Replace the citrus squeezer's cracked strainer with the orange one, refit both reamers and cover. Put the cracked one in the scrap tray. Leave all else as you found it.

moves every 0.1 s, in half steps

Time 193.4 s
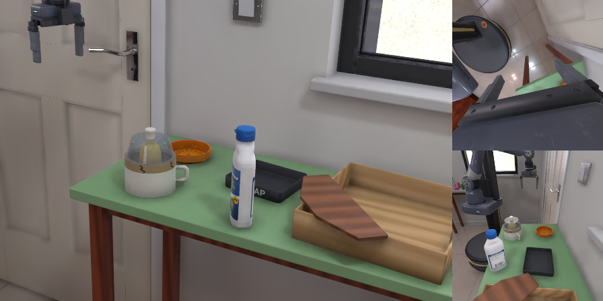C521 R402588611500600500564501577110e353502547

R499498498
B503500501
B511501502
B522503505
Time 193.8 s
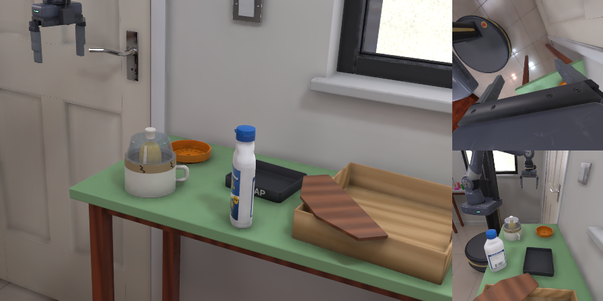C521 R403588610500600499564501577110e355502546

B532504508
B542505510
B549506511
B557507513
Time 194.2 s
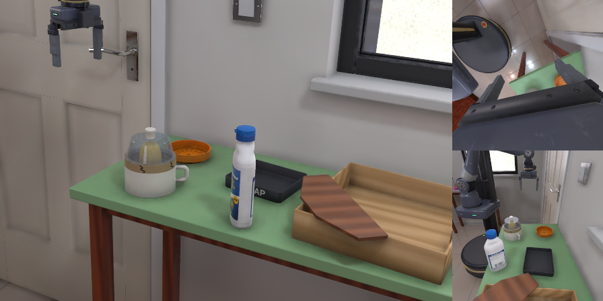C521 R417588602500600499562501579110e369502538

R501500497 B561507514
B565508515
B566508515
B566508515
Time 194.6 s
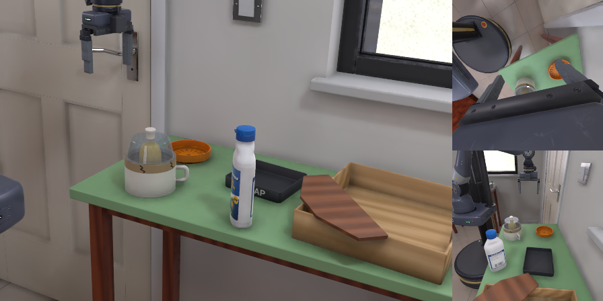C521 R438588591499600499558501582110e391502525

B563508514
B559508514
B553507512
B547506511
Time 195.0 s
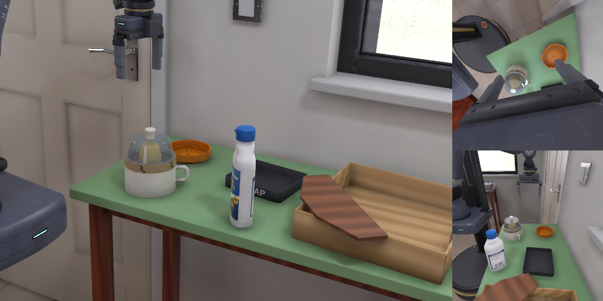C521 R456588582499600499555501584110e413502514

B538504509
B528503507
B518502504
hold
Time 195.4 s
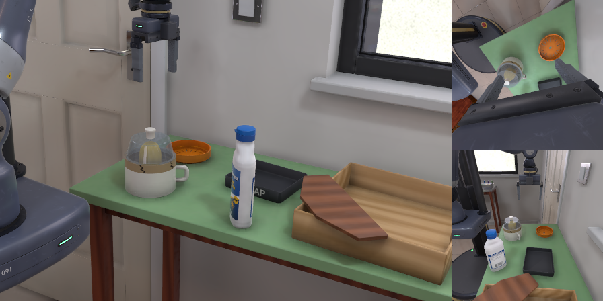C521 R464588578499600499553501585110e424502509

hold
hold
hold
hold
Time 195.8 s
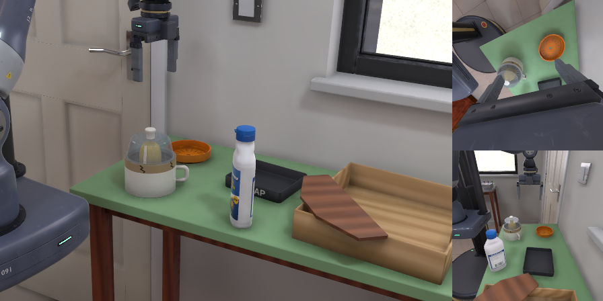C521 R463588579500600499553501585110e424502509

R501504476500494500460
R501510452500484500460
R502514423502476499460
R501520402502468499460
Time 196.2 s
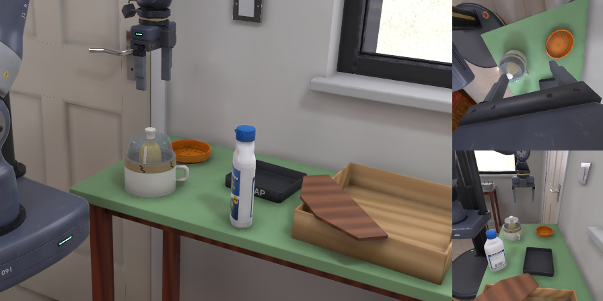C521 R464591566500600500541500591085e422498503

R503530394500466500460
R501540402500468500460
R501544432500478500466
R500540465499488498500
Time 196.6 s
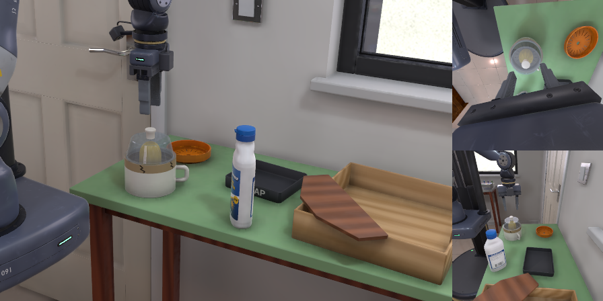C521 R464600549500600501522499598049e420494493

R500526485
hold
hold
hold
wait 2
